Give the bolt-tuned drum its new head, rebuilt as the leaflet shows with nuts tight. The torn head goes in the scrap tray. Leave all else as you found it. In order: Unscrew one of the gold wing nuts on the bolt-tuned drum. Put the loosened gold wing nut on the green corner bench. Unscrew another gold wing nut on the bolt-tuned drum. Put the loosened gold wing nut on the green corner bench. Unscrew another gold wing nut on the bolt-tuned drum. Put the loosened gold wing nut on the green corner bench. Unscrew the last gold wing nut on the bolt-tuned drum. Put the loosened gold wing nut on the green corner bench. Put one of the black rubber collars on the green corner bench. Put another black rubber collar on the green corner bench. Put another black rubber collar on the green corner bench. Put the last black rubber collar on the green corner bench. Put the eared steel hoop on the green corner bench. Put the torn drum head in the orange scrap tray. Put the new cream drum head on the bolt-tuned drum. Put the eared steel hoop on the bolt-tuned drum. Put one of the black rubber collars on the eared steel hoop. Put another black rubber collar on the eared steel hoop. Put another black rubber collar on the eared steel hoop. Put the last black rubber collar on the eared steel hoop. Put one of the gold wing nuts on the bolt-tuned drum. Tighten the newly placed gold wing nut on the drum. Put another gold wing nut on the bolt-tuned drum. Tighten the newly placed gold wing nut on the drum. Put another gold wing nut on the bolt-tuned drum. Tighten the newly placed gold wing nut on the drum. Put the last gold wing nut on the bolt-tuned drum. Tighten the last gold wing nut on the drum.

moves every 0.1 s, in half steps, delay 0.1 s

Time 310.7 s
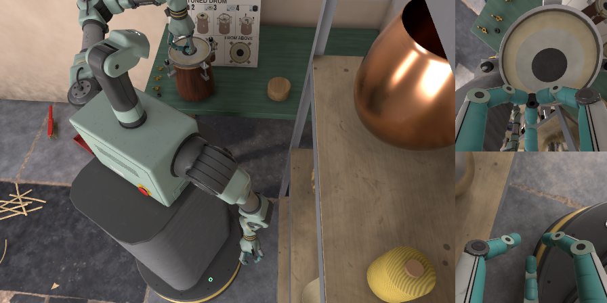C558 R512876336501591458406515530036t500474646i522513647m478513647e517754346 L456702490500600500539500592012t500516632i511494632m488493632e387653491

L579502449
L564518459
L539528473
L519530487
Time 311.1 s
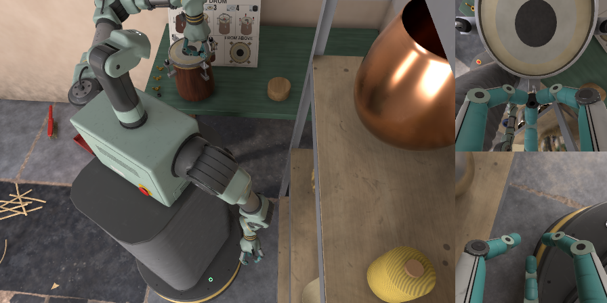C558 R512876336501591458406515530036t500474646i522513647m478513647e517754346 L469704483500600499538501592012t500516632i511494632m488493632e400655491

L504520494
L499510498
hold
hold
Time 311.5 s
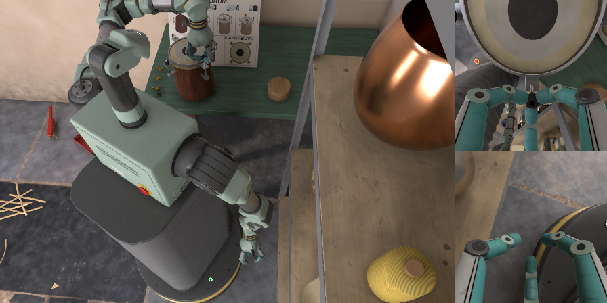C558 R512876336501591458406515530036t500474646i522513647m478513647e517754346 L470707482500600499538500592012t500516632i511494632m488493632e400657492

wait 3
L497498499
Li495504496
hold
hold
L499504496503500501500
L499510496
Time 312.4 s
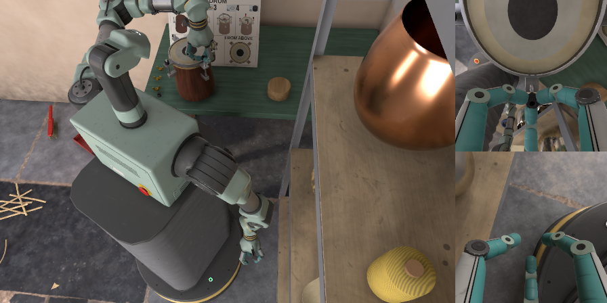C558 R512876336501591458406515530036t500474646i522513647m478513647e517754346 L469707482500600499538500592012t500516632i512494632m488493632e400657492

L499516496
L499516498
L497514499
L497510499
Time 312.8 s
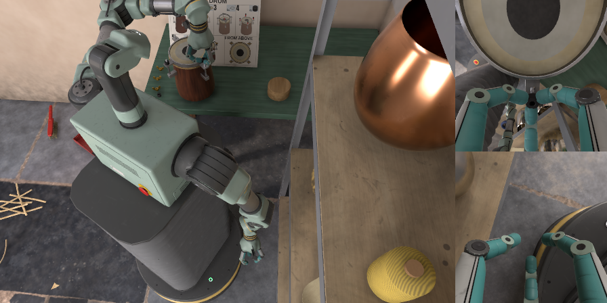C558 R512876336501591458406515530036t500474646i522513647m478513647e517754346 L469710482500600500538500592012t500516632i512494632m488493632e401659492

hold
hold
hold
L499510498
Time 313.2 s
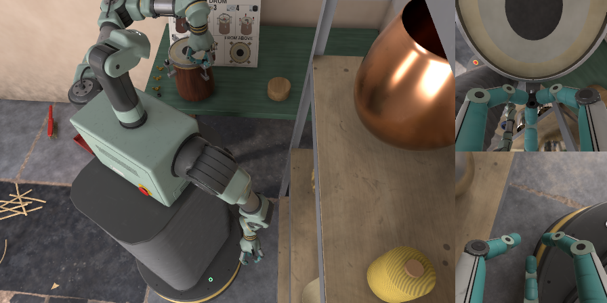C558 R512876336501591458406515530036t500474646i522513647m478513647e517754346 L469711482500600500538500592012t500516632i512494632m488493632e400659492

L499520498
L499524498
L499516498
L499508498
